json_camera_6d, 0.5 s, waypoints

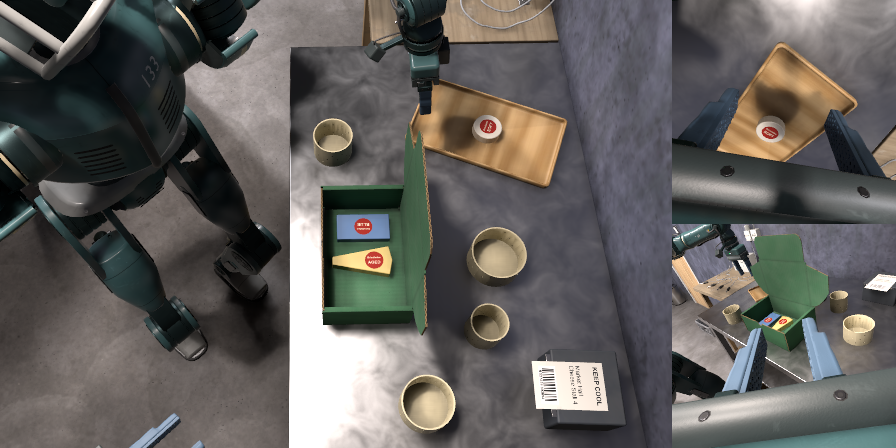R -186 259 765, 68 -57 46, 72 63 -29, 35. L 161 -250 1170, 13 46 88, -3 -88 47, 82. Base. Camera 1971, 1 -41 -91
{"right": {"position": [-0.186, 0.259, 0.765], "rotation": [0.131, -0.530, -0.838, 0.722, 0.631, -0.286], "gripper": 0.035}, "left": {"position": [0.161, -0.250, 1.170], "rotation": [-0.991, 0.085, 0.101, -0.028, -0.885, 0.465], "gripper": 0.082}, "base": [0.000, 0.000, 0.000]}

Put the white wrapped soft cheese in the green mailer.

{"right": {"position": [-0.186, 0.259, 0.765], "rotation": [0.132, -0.529, -0.838, 0.722, 0.631, -0.285], "gripper": 0.035}, "left": {"position": [0.305, -0.222, 1.236], "rotation": [-0.984, 0.098, 0.148, -0.027, -0.907, 0.421], "gripper": 0.082}, "base": [0.000, 0.000, 0.000]}
